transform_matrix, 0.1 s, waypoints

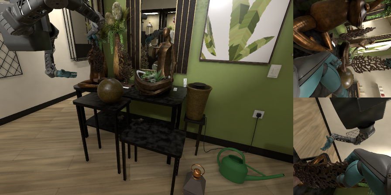R 422 45 1145, 25 52 -82, -91 42 0, 3, tips 17 35 124, 22 54 126, 4 52 126, -12 46 121. L 156 141 902, 53 -80 28, -83 -42 38, 96, tips 15 12 123, 21 -106 124, 4 -106 125, -13 -107 122. Base. Camera 552 -1248 1168, 22 90 -37, 97 -23 2
right matrix: -0.345 -0.906 0.245 0.422 -0.742 0.423 0.519 0.045 -0.574 -0.003 -0.819 1.145; gripper: 0.003; thumb: 0.017 0.035 0.124; index: 0.022 0.054 0.126; middle: 0.004 0.052 0.126; ring: -0.012 0.046 0.121
left matrix: 0.188 -0.826 0.532 0.156 0.436 -0.415 -0.798 0.141 0.880 0.382 0.282 0.902; gripper: 0.096; thumb: 0.015 0.012 0.123; index: 0.021 -0.106 0.124; middle: 0.004 -0.106 0.125; ring: -0.013 -0.107 0.122
base: 0.000 0.000 0.000

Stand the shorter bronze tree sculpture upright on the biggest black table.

right matrix: -0.343 -0.906 0.248 0.423 -0.742 0.423 0.520 0.044 -0.576 -0.006 -0.817 1.148; gripper: 0.000; thumb: 0.014 0.074 0.103; index: 0.019 0.026 0.109; middle: 0.005 0.038 0.117; ring: -0.012 0.046 0.120
left matrix: 0.187 -0.826 0.532 0.158 0.437 -0.415 -0.798 0.140 0.880 0.381 0.283 0.903
base: 0.104 -0.072 0.251
